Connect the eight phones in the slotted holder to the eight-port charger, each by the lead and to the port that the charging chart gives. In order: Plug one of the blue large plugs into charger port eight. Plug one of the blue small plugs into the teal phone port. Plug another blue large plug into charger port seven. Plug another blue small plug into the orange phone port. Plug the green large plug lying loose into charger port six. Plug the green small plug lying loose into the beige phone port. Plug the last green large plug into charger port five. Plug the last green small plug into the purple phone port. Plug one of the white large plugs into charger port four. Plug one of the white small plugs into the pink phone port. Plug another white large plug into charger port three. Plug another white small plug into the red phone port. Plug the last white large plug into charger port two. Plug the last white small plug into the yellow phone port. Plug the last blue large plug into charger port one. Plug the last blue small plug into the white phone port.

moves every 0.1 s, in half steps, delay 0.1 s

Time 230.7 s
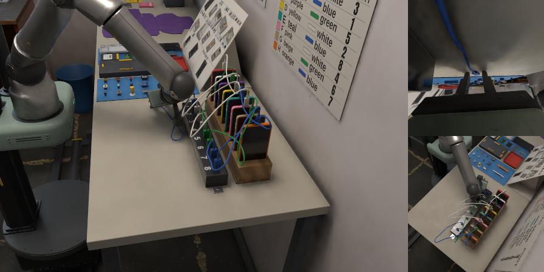C536 R473652506464565567412500452028e426556479

hold
R498504506500500500472
hold
R499504502
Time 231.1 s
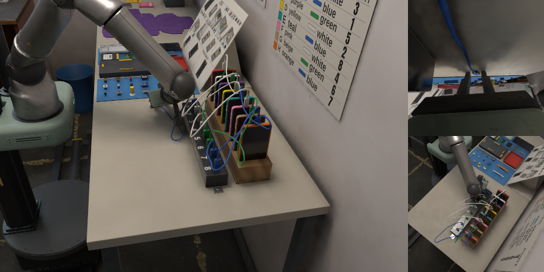C536 R473652506463564567412500452011e426556480

hold
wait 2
R494488498496500499500
R492472493493502497500
R494448478481504493500
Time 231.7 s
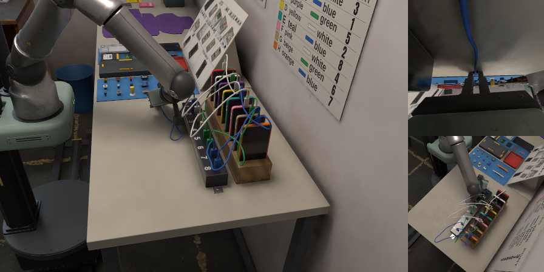C536 R472651507463565566412500452011e425555480

R499436465470504488500
R502432462465504486500
R505438459464504488500
R504452467471504491500
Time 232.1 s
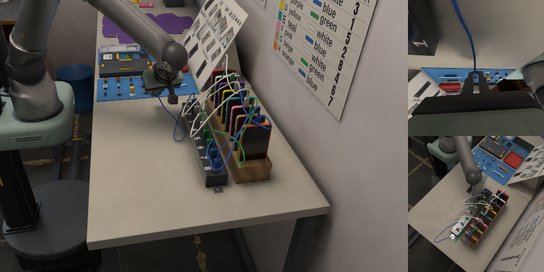C536 R472636499472582550411497455011e411543490

R504468480480502492500
R503484488
hold
hold
